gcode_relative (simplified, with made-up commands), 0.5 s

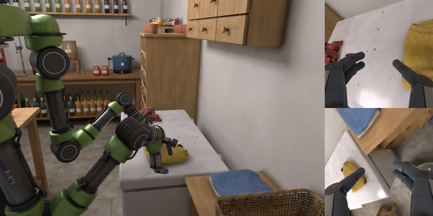R 501 -6 1031, 39 26 -89, -46 -78 -43, 59, tips 0 -39 146, 12 37 146, -12 38 147. L 487 432 962, 57 47 -67, 15 -87 -48, 59, tips 0 39 146, 12 -38 147, -12 -38 147. Base. Camera 376 -730 1484, 14 94 -32, 99 -14 1

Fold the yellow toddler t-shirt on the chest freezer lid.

T1 G91 G1 X-9.3 Y71.6 Z-27.5 A-2.8 B4.8 C1.4 S59.8
T2 G91 G1 X-6.4 Y0.0 Z-9.7 A-13.6 B3.7 C13.5 S59.9
